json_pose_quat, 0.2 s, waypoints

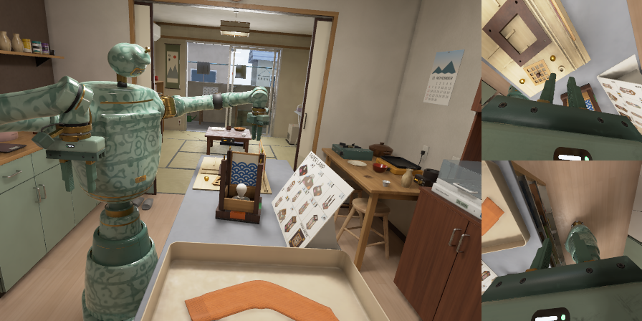R 419 -418 1120, 0 0 -100, -86 -51 0, 40. L 463 473 1102, 1 -1 -100, 95 -31 1, 23. Base. Camera 1032 -777 1405, -44 85 -30, 87 48 7
{"right": {"position": [0.419, -0.418, 1.120], "rotation": [0.001, -0.870, 0.494, 0.001], "gripper": 0.040}, "left": {"position": [0.463, 0.473, 1.102], "rotation": [0.009, 0.811, 0.586, 0.000], "gripper": 0.023}, "base": [0.000, 0.000, 0.000]}

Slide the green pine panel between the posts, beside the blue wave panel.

{"right": {"position": [0.419, -0.418, 1.121], "rotation": [-0.003, -0.870, 0.493, -0.001]}, "left": {"position": [0.434, 0.579, 1.076], "rotation": [0.012, 0.681, 0.732, 0.006]}, "base": [0.000, 0.000, -0.001]}
